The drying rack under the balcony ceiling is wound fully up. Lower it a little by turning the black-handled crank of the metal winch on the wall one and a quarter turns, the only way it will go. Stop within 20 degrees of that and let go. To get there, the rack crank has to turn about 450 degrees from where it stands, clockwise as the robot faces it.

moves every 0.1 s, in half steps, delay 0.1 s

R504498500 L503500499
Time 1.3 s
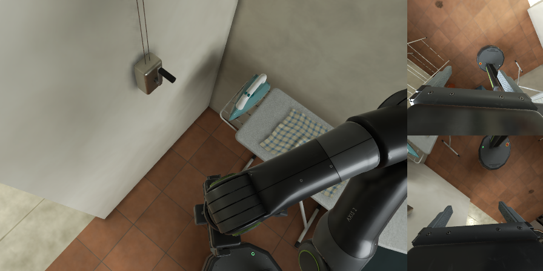C567 R522646261500600500509500400110e590581286 L544678094500600500491500600110e599582070

R502500501
R494502499496504503500
R485506495492510507500
R472512494486516511500
R458516491481522513500 L504498502
R446518488475530515500 L504498502
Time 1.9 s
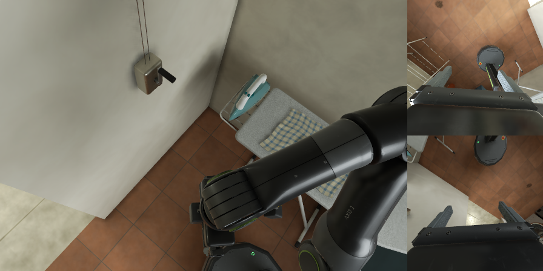C567 R518648260495600494502494400110e589583289 L544678094500600500491500600110e599582070

R435520487469536519500
R426520488462542520500
R419516489456550519500
R412514494448556517500
R406512502441562517500
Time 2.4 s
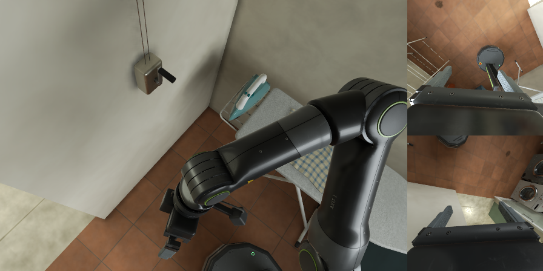C567 R499653256473591469470462413110e582591299 L544678094500600500491500600110e599582070

R403510514434568513500
R403506528428572513500
R408506545424572511500
R415506564419574508500
R426510582414574509500
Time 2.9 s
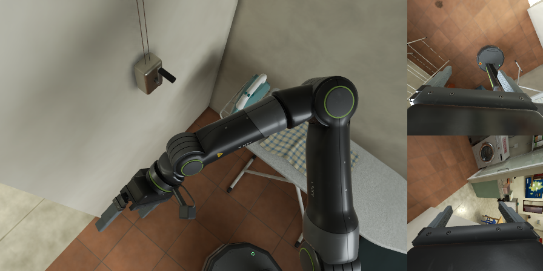C567 R472656262436558450441421483110e575611313 L544678094500600500491500600110e599582070

R440516600413572510500
R456524618413572512500
R474534631413570512500e516592527
R495542639415566516500e521588521
R515546637421562518500e525582514
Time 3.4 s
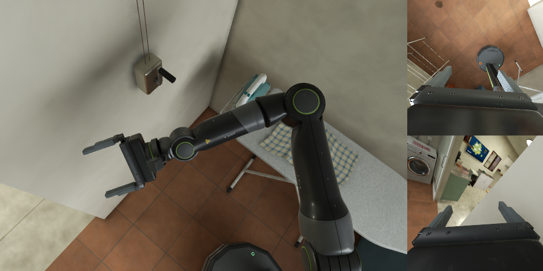C567 R455663292405517476470445578110e577636323 L544678095500600500491500600110e600582070

R533552637426560521500e531580510
R547556630434556522500
R559558618442550524500
R565556606449546525500
R569554589458542524500
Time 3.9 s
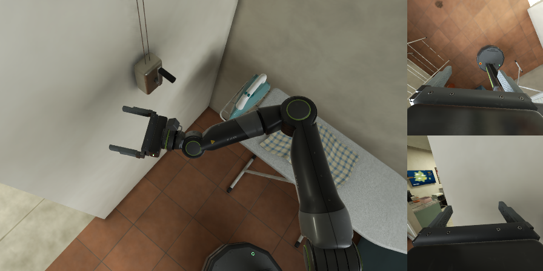C567 R464678328403496525524507597110e585656325 L544678095500600500491500600110e599582070

R565546573466536521500
R557538558474530519500
R547528542481522513500
R536520528487514509500
R520508514493508506500
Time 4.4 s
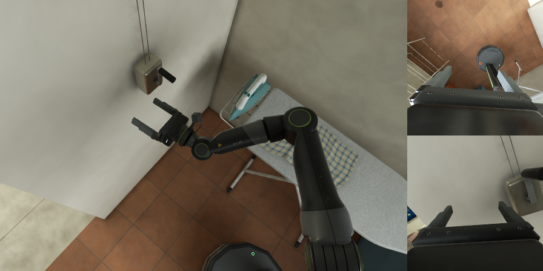C567 R478690346416491553546540579110e593668324 L544678095500600500491500600110e599582070

hold
R504498497
hold
hold
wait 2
R504496495
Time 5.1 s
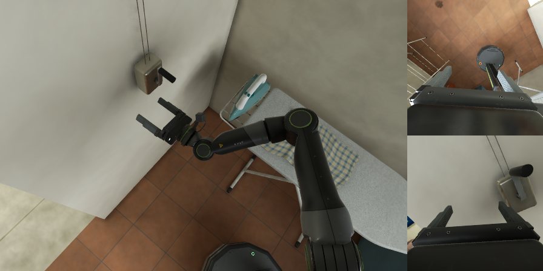C567 R482692349419491558549545575110e594669324 L544678095500600500491500600110e599582070

R506494496
hold
R504496497
hold
hold
R508494506498506508495
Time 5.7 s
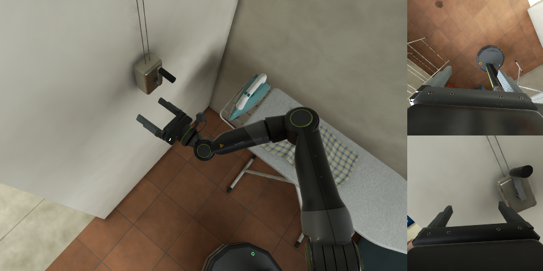C567 R482692348419491558549545575110e594668324 L544678095500600500491500600110e599582070

R514492513493510514493
R516490518488512521500
R518488522486516525500
R520488523485518526500
R520488523484518525496
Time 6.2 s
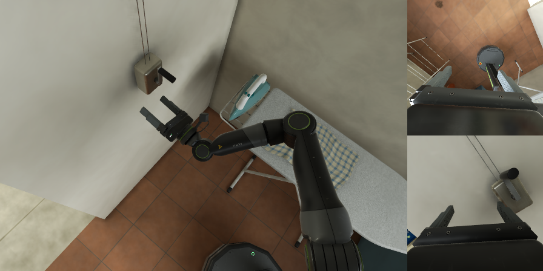C567 R485690353427485566548557566103e593673323 L544678095500600500491500600110e599582070

R520490523485516524500
R522492524485516524493
R522494524484518525500
R522494524484518525492
R522494524484516525500
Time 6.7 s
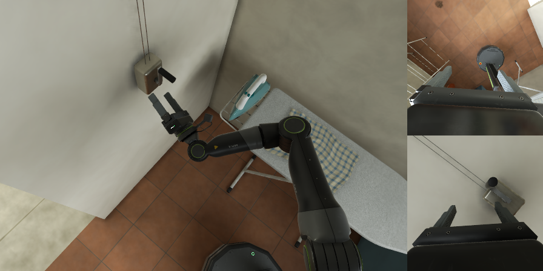C567 R490689360443481580541577548092e591679322 L544678095500600500491500600110e599582070

R524496524484516525491
R523498526484518525500
R521498530485518524484
R517498539486518525500
R515496549486518525485
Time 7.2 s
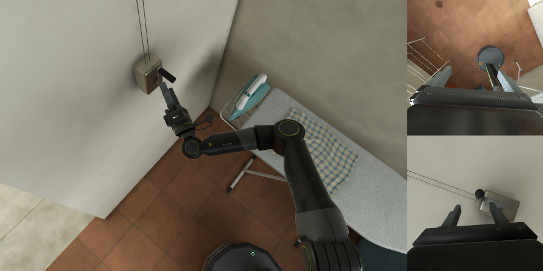C567 R495688367459482590529591531068e588682321 L544678095500600500491500600110e599582070

R507494552490512517500
R500492547496506509478
R497492534
R499492522
R501494512500500500500
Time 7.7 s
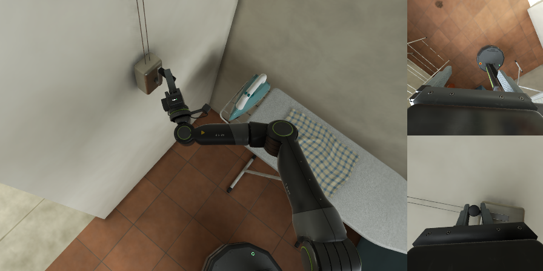C567 R496688381472485595517596520024e583682320 L544678095500600500491500600110e599582070

hold
hold
R502496496500500500493
hold
R504498497
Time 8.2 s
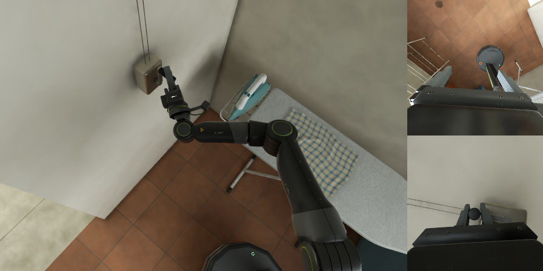C567 R495687382472485595517597520024e582682320 L544678095500600500491500600110e599582070

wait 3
R504498497500500500495
hold
hold
R511498505
R519500516
R531506532
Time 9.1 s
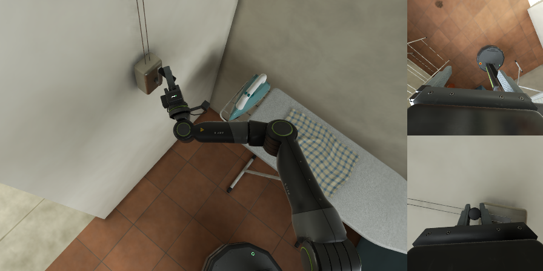C567 R495687382472485595517597520021e582682320 L544678094500600500491500600110e599582070

R542514546500500500504
R556532559
R559548563
R551566552
R536574537
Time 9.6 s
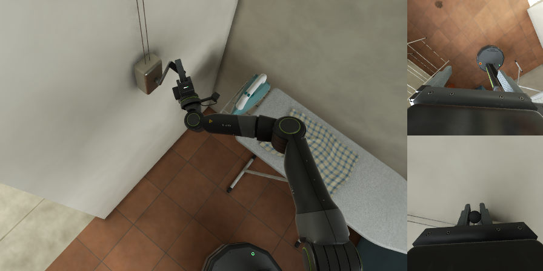C567 R504691393472485595516597520022e587678322 L544678094500600500491500600110e599582070

R522578519
R511580505
R498584490
R486580478
R475574464
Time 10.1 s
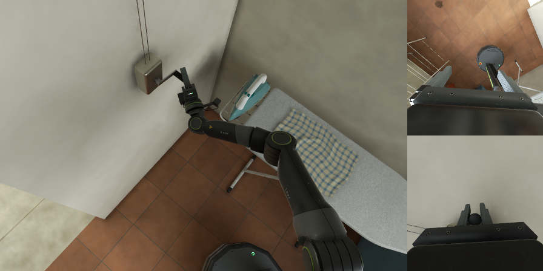C567 R509713398472486595516597519021e585693316 L544678094500600500491500600110e599582070

R467564453
R458550443
R453538436
R448522432
R445508428
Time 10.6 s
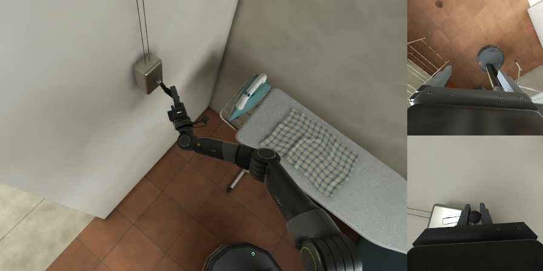C567 R500726388473486595516597519022e577707306 L544678095500600500491500600110e599582070

R445488428
R448472432
R453454436
R457440445
R467424453
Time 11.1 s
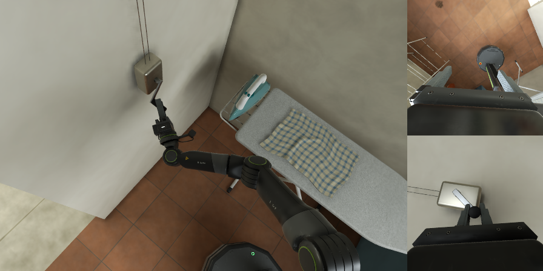C567 R486722371473486595516597518022e571712301 L544678095500600500491500600110e599583069

R474412466504498497500
R490410484
R501406498504498497504
R518412517
R529416531
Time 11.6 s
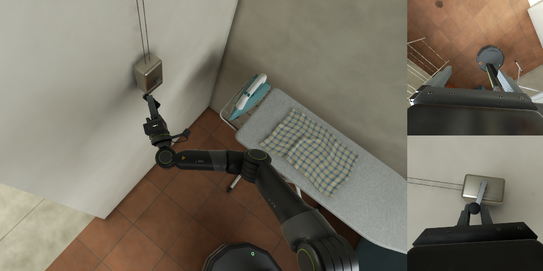C567 R481705365473487595515597518022e570706305 L543678094500600500491500600110e600582069

R540428543
R545440550
R553456558
R556470564
R561488568
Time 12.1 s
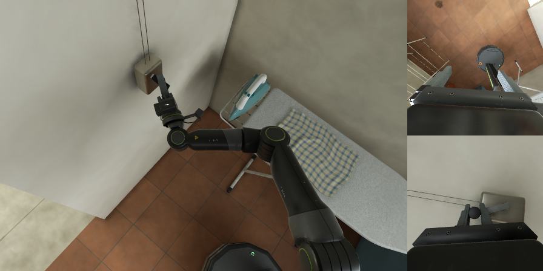C567 R491688377472486595516597519022e579687318 L543678094500600500491500600110e600582070

R562504571
R561524568
R555542561
R546558552 L504498502
R540570543
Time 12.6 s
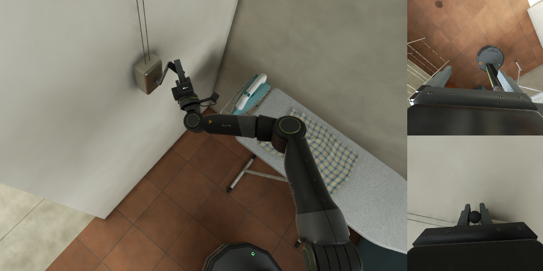C567 R504690392472485595516597520021e587677322 L544678094500600500491500600110e599582070

R528572529
R516564514 L499498502
R507552503
R503540499
R499524497
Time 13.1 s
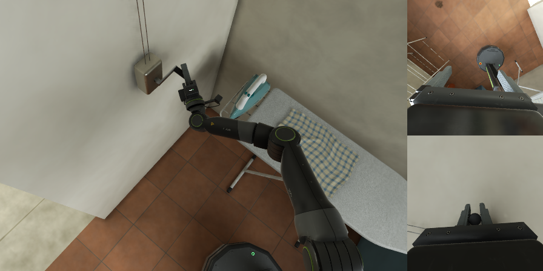C567 R510706399473485595516597519021e587688318 L544678094500600500491500600110e599582070

hold
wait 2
R499508497501500498525
R501506498
hold
hold
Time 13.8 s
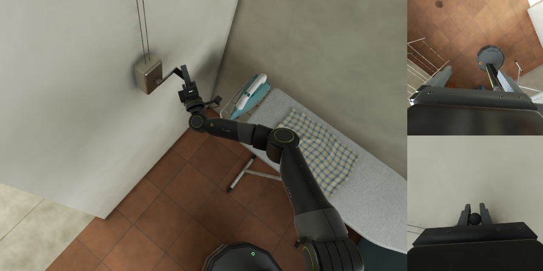C567 R510707399472486595516597519021e586690317 L544678094500600500491500600110e599582070

hold
R501502498
hold
R506494496502500501500 L507500494
R507494494502500501540 L507500494
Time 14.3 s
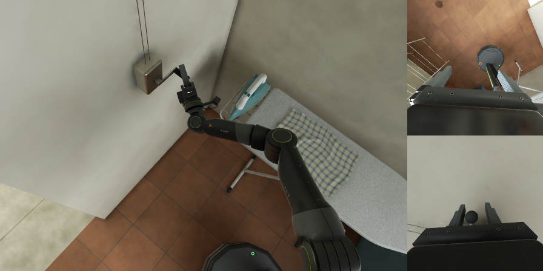C567 R509709399472486595517597519046e586691317 L543678095500600500491500600110e599582070

R508498482500500500540
R512504466500500500540
R518508447500500500535
R525510428
R527508418
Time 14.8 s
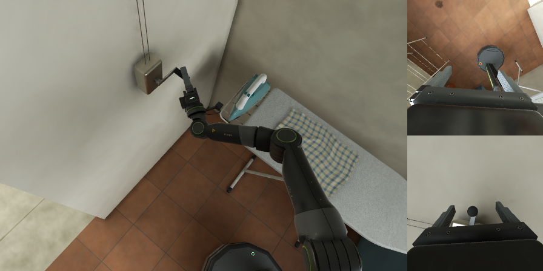C567 R511710392472486595517597520104e591690317 L544678095500600500491500600110e599582070

R526508417
R522508429 L504500497
R518506447
R509502471
hold
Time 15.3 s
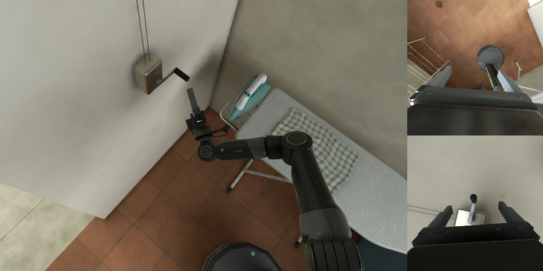C567 R517712373472486595517597519110e600692316 L544678094500600500491500600110e599582070

R503498499
hold
hold
hold
hold
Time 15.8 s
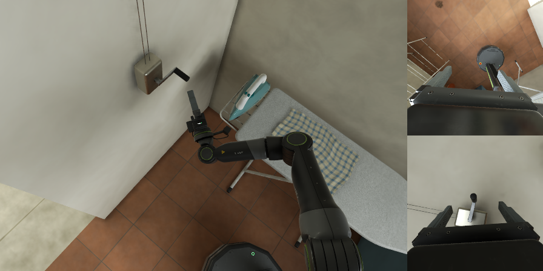C567 R517713372472486595517597520110e600693315 L544678095500600500491500600110e599582070

hold
hold
hold
hold
hold
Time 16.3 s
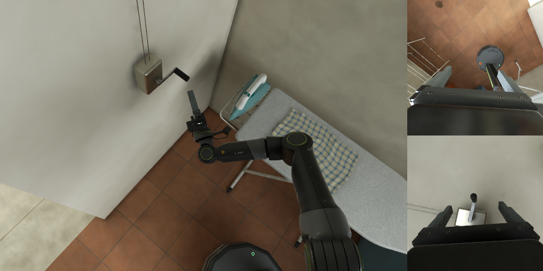C567 R517713372472485595517597520110e600693315 L544678095500600500491500600110e599582070

hold
hold
hold
hold
hold
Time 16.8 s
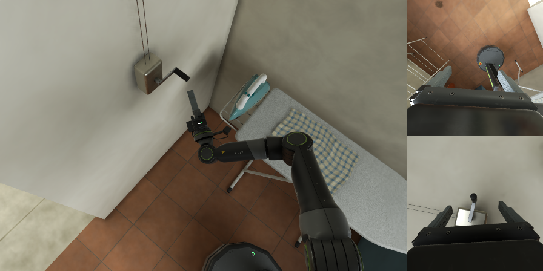C567 R517713372472485595517597520110e600693315 L544678095500600500491500600110e599582070

done
